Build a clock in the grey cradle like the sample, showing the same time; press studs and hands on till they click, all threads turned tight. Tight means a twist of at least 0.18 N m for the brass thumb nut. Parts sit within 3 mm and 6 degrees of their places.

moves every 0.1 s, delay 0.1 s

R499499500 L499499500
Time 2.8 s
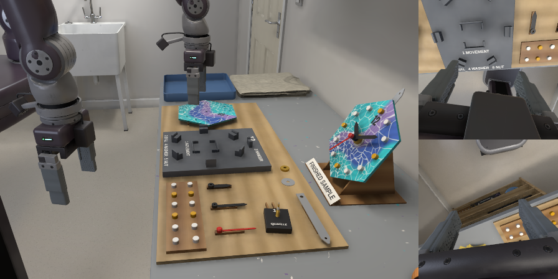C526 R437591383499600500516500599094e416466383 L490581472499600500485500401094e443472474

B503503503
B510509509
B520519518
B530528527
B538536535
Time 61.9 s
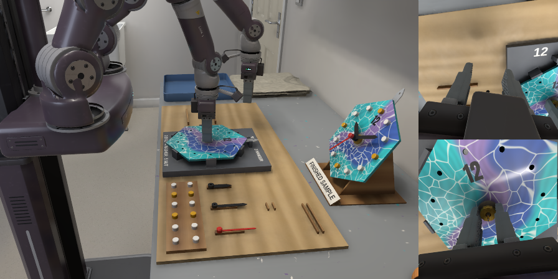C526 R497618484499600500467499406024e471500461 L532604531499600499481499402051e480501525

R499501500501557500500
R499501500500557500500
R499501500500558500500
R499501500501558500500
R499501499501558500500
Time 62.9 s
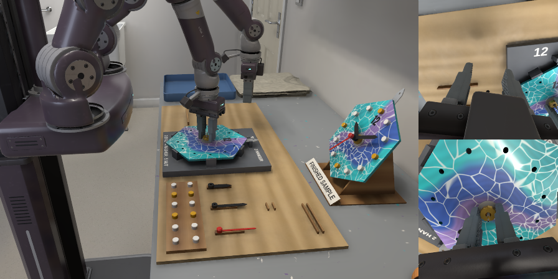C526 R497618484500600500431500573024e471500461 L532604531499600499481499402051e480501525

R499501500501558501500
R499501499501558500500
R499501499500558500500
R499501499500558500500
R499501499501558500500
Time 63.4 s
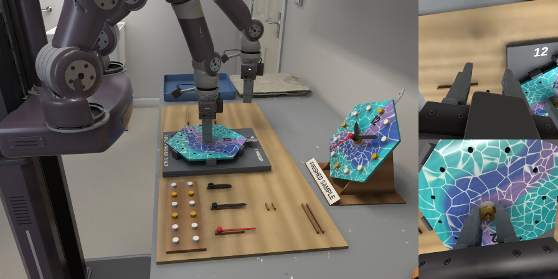C526 R497618484500600499517501599024e471500461 L532604531499600499481499402051e480501525

R499501499501557500500
R499501499501557500500
R499501499501558500500
R499501499500558500500e504500503 Le500502500
R499501499500558500500
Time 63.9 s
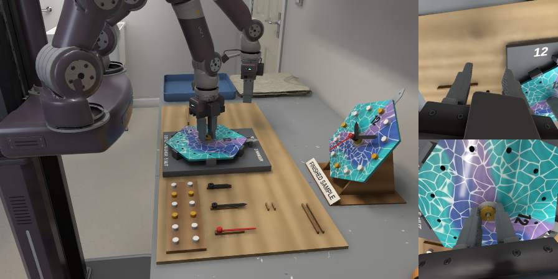C526 R497618484499600500593500537024e471500461 L532604531499600499481499402051e480501525

R499501499500558500500
R499501499500558500500
R499501499500554500500
R499501499500535500500
hold
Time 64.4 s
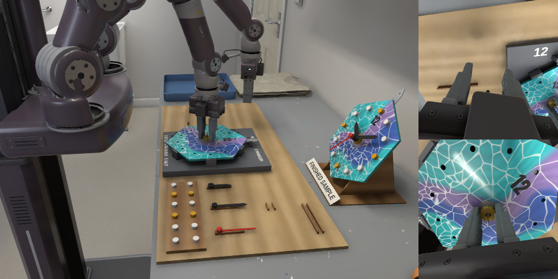C526 R497619484499600500583500444024e471500462 L532604531499600499481499402051e480501525

hold
hold
R499501499500501500510
hold
hold
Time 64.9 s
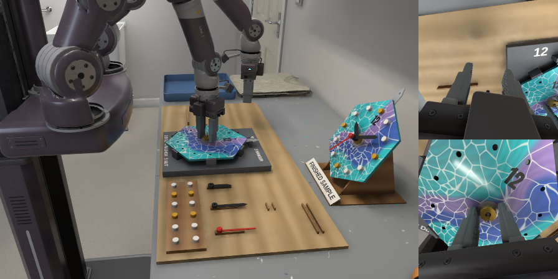C526 R497619483499600500579500439034e471500462 L532604531499600499481499402051e480501525

hold
R499499500501487500500
R499499500501465500500
R500499499500448500500
R500499499500442499500
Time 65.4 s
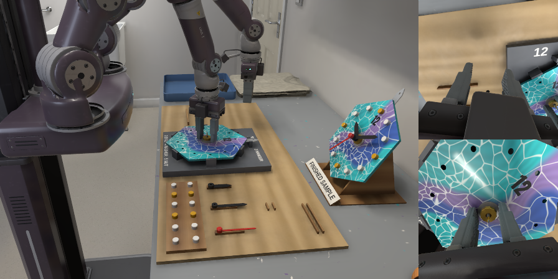C526 R497619484499600500599501488034e472500462 L532604531499600499481499402051e479501525

R499499499500441499500
R499499499500441500500
R499499499500441500500
R499499500500442500500
R499499499500442500500
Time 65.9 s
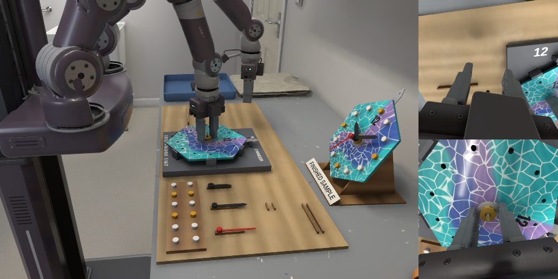C526 R497619484499600500568500574034e471500461 L532604531499600499481499402051e480501525

R499499499500441500500
R499499499500441499500
R499499500500441499500
R499499500500441500500
R500499499500441500500
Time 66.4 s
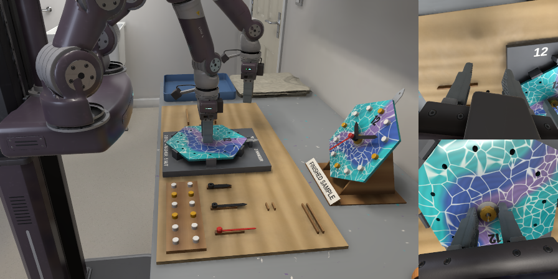C526 R497619484499600500469500595034e471500461 L532604531499600499481499402051e480501525

R500499499500442500500
R499499499500442499500
R499499499500441499500
R499499499500441500500
R499499500500441500500
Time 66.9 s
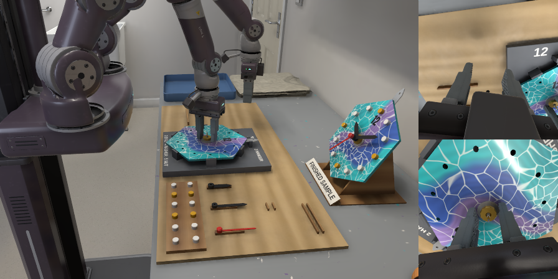C526 R497619484499600500400499509034e471500461 L532604531499600499481499402051e480501525

R499500500500441499500
R499500499500441499500
R499499499500442500500
R499499499500442500500
R499499499500441499500
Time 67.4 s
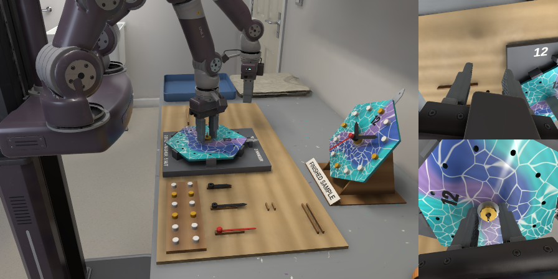C526 R497619484499600500434499424034e471500461 L532604531499600499481499402051e480501525

R499499499500441499500
R499499499500442500500
R499499499500454500500
R500499499500476500500
R499499500500493500466
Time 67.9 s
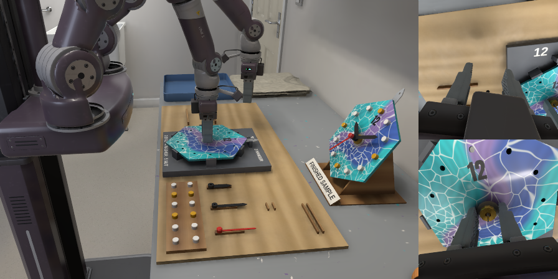C526 R497618484499600500513500401034e471500461 L532604531499600499481499402051e480501525

hold
hold
hold
R500499499501513500500
R500500499500536500500
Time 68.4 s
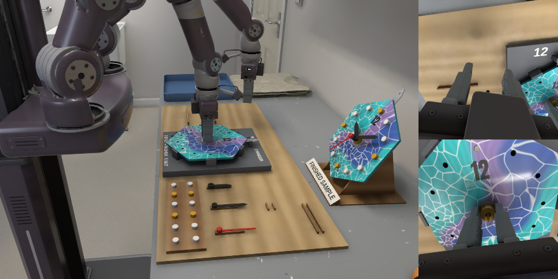C526 R497618484499600500507500400024e471500461 L532604531499600499481499402051e480501525

R499500499500552500500
R499500500500557500500
R499500499500558500500
R499500499500559500500
R499500499500559500500
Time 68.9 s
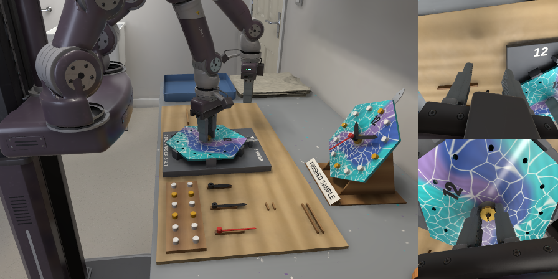C526 R497619484499600500420499440024e471500461 L532604531499600499481499402051e480501525

R499500499500559500500
R499500500500559500500
R499500500500558500500
R499500499500558500500
R500500499500559500500
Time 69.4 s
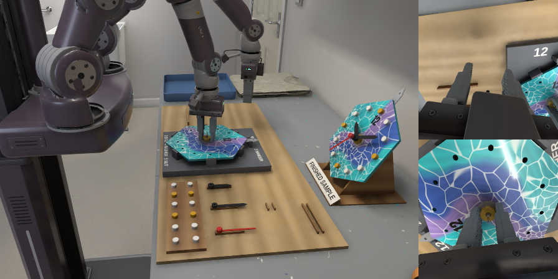C526 R497619484500600500408500540024e471500461 L532604531499600499481499402051e480501525

R500500499500559500500
R500500499501559500500
R500500499501558500500
R500500499500559500500
R500500500500559500500
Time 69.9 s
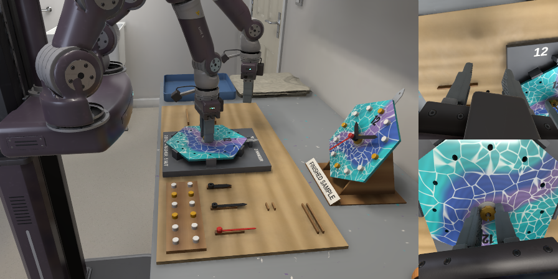C526 R497619483499600500490500599024e471500461 L532604531499600499481499402051e480501525

R499500500501559500500
R499500500501558500500
R499500500501558500500
R499500500501559500500
R499500500501559500500
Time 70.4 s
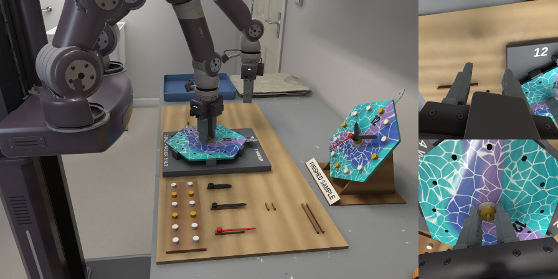C526 R497619484499600500581501558024e471500461 L532604531499600499481499402051e480501525

R499500500500559500500
R499500500500559500500
R499500499500559500500
R500500499500559500500
R500500499500546500500
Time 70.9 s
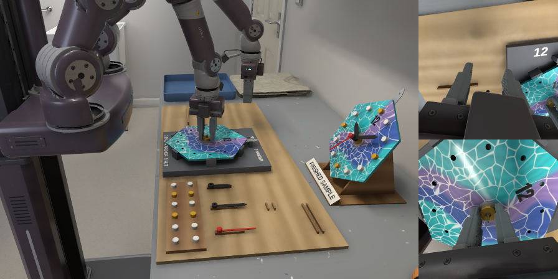C526 R497619484499600500586501449024e471500461 L532604531499600499481499402051e480501525

R499499499500523500500
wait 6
R499499499
hold
hold
R499499499500500500510
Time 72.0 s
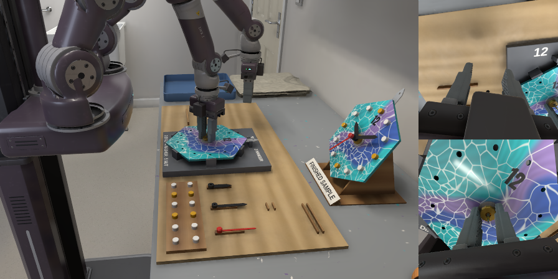C526 R497619484499600500580500440024e471500461 L532604531499600499481499402051e480501525

hold
hold
hold
R499500499501488500500
R499500499501465500500
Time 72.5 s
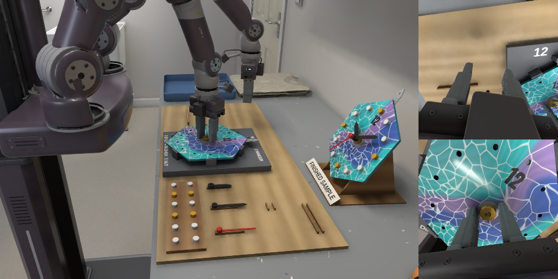C526 R497619483499600500587501450034e471500461 L532604531499600499481499402051e480501525

R499499499500448499500
R500499500500442499500
R499499500500442500500
R499499499500442500500
R499499499500441500500
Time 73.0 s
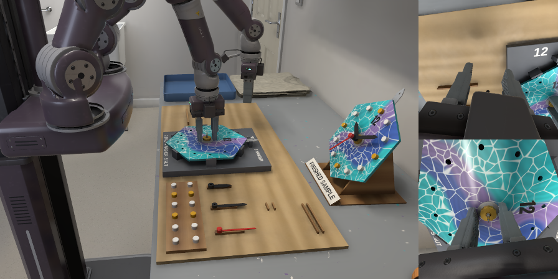C526 R497619483499600500592501540034e471500461 L532604531499600499481499402051e480501525

R499500499500441500500
R499500499500441500500
R500499499500441499500
R500499499500441499500
R499499499500441500500
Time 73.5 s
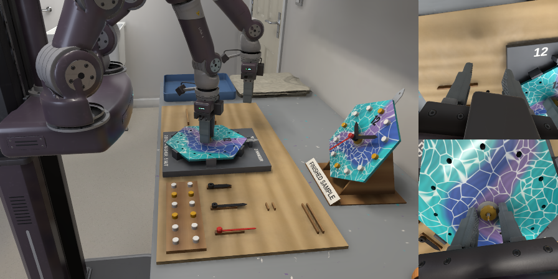C526 R497619483500600500510500600034e471500461 L532604531499600499481499402051e480501525

R499499499500442500500
R499499500500442500500
R499500500500441500500
R499500499500441500500
R499499499500441499500
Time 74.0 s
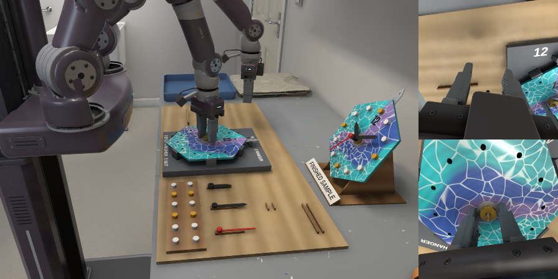C526 R497619483499600500418499558034e471500461 L532604531499600499481499402051e480501525

R499499499500442499500
R499499499500441499500
R499499499500441500500
R499499499500442500500
R499499499500442499500e503499503 Le501502500
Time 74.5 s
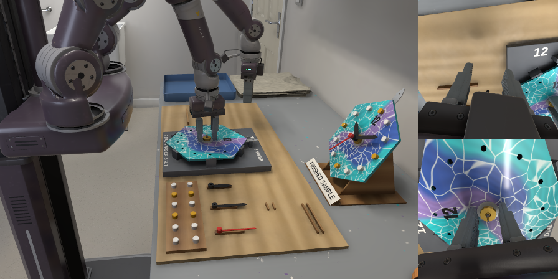C526 R497619483499600500410499457034e471500461 L532604531499600499481499402051e480501525

R499499499500441499500
R499499500500441500500
R500499500500441500500
R500499500500442499500
R499500499500454499500
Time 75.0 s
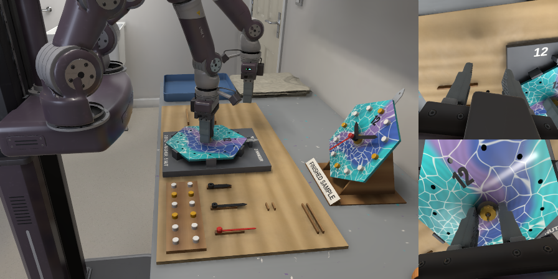C526 R497619483499600500493500400034e471500461 L532604531499600499481499402051e479501525

R499500499500476500500
R499499499500493500466
hold
hold
hold
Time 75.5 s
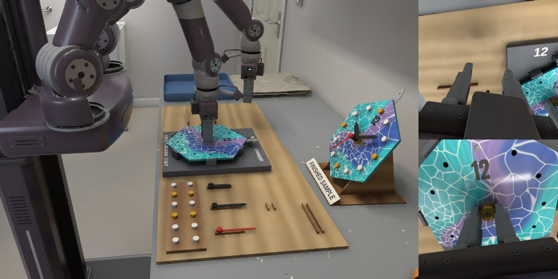C526 R497619483499600500514500401024e471500462 L532604531499600499481499402051e479501525

R499499499501513500500
R499499499501536500500
R499499499500553500500
R499500499500558500500
R499499499500558500500
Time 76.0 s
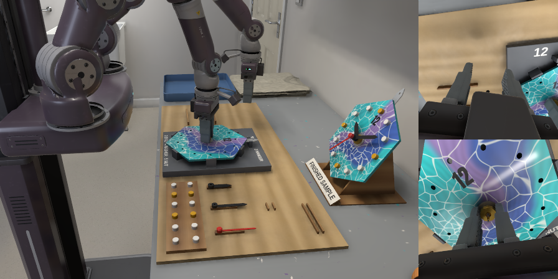C526 R497619483499600500443500418024e471500461 L532604531499600499481499402051e479501525

R499499499500559500500
R500499499500559500500
R500499499500559500500
R499499499500559500500
R499499499500558500500
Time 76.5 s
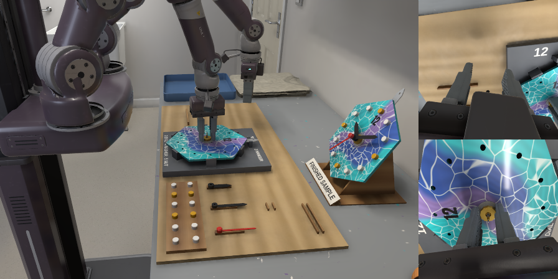C526 R497619483499600500400499509024e471500461 L532604531499600499481499402051e479501525

R499499499500558500500
R499499499501559500500
R499499499501559500500
R499499499500559500500
R499499499500559500500
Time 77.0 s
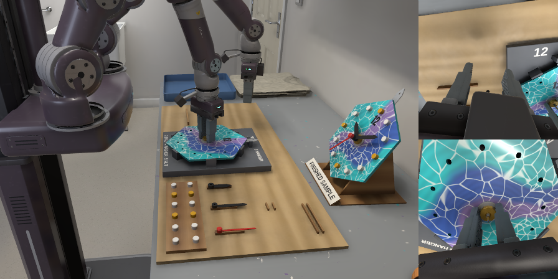C526 R497619483499600500459500591024e471500461 L532604531499600499481499402051e479501525

R499499499500559500500
R499499499500559500500
R499499499500558500500
R499499499501559500500
R499499499501559500500
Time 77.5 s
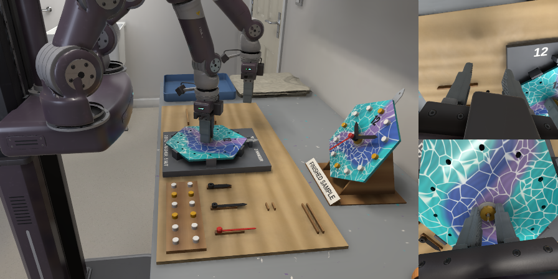C526 R497619483500600500551500586024e471500461 L532604531499600499481499402051e479501525

R500499499500559500500
R500499499500559500500
R499499499500558500500
R499499499500558500500
R499499499500559500500
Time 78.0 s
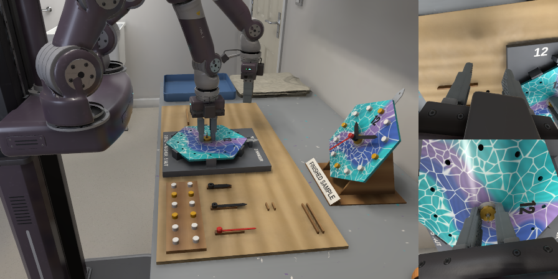C526 R497619483499600500600501499024e471500461 L532604531499600499481499402051e479501525

R499499499501559500500
R499499499501546500500
R499499499500524500500
hold
hold
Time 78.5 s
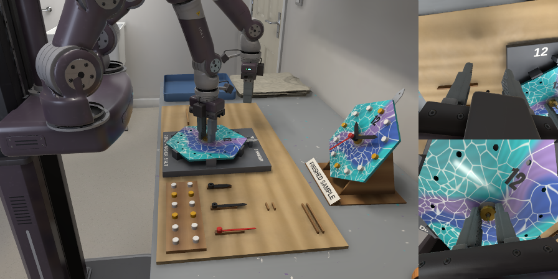C526 R497619483499600500579500439024e471500461 L532604531499600499481499402051e479501525

hold
R499499499500500500510
hold
hold
hold
R500499500500487500500
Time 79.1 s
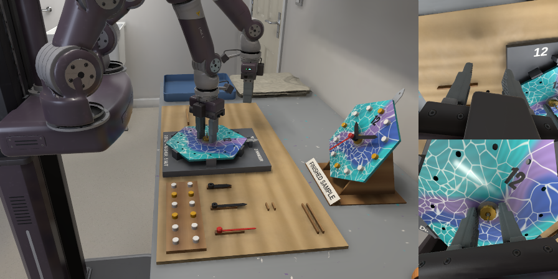C526 R497619483499600500579500439034e471500461 L532604531499600499481499402051e479501525

R500499500500465500500
R499500499500448500500
R499500499500442500500
R499499499501441500500
R499499500501441500500
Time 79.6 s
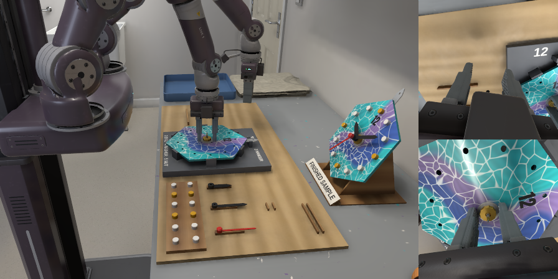C526 R497619483499600500595501530034e471500461 L532604531499600499481499402051e479501525

R499499499500441500500
R499499499500441499500
R499499500500441499500
R499499500500442500500
R500499499500442500500
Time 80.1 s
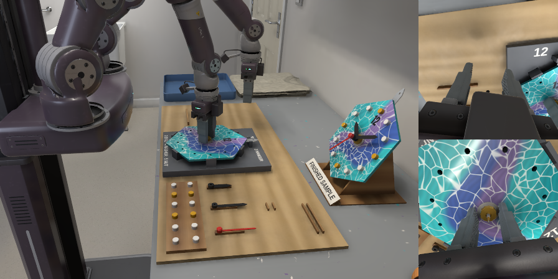C526 R497619483499600500521500598034e471500461 L532604531499600499481499402051e479501525

R500499499500442500500
R499499499500441500500
R499500500500441500500
R499500499500441499500
R499499499500441499500
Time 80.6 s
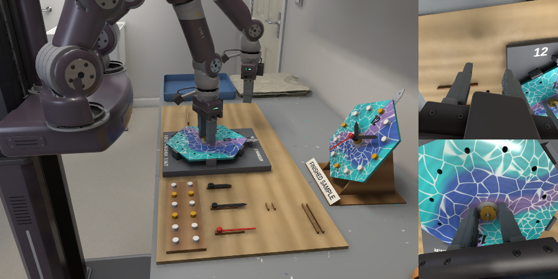C526 R497619483500600500425500566034e471500461 L532604531499600499481499402051e479501525

R499499499500442500500
R499499499500442500500
R499499499500441500500
R499499499500441499500
R499500500500441499500
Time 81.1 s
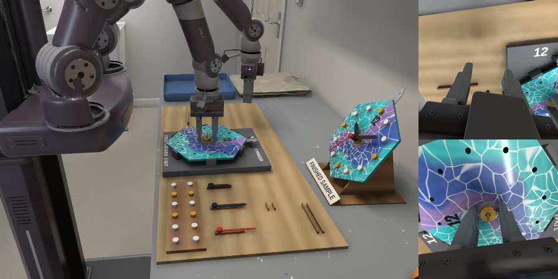C526 R497619483499600500406499467034e471500461 L532604531499600499481499402051e479501525

R499500500500442500500
R499499499500442500500
R500499499500441499500
R499499499500441499500
R499499499500442500500
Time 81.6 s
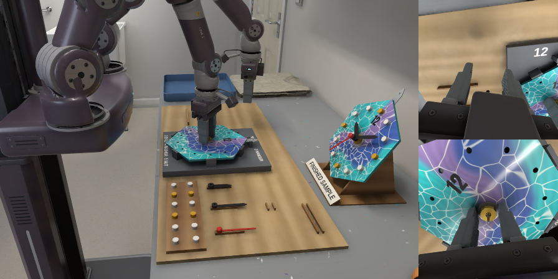C526 R497619483500600500472500404034e471500461 L532604531499600499481499402051e479501525

R499499499500454500500
R499499499500476500500
R499500499500493500466
hold
hold
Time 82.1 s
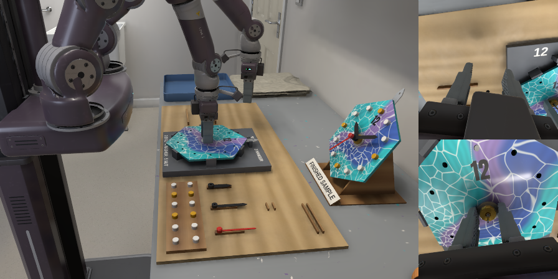C526 R497619483499600500514500401024e471500461 L532604531499600499481499402051e479501525

R499499499
R499499499500513500500
R499499499500536500500
R499499499500552500500
R499499499500558500500
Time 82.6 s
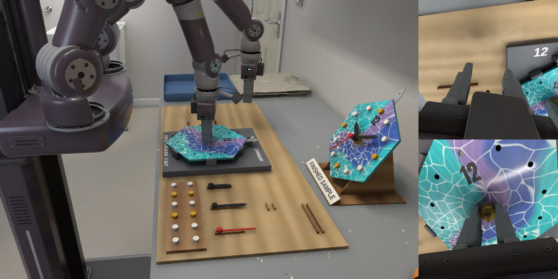C526 R497619483499600500462500408024e471500461 L532604531499600499481499402051e479501525

R499499499500559500500
R499499499500558500500
R499499499500558500500
R499499499500559500500
R499499499500559500500
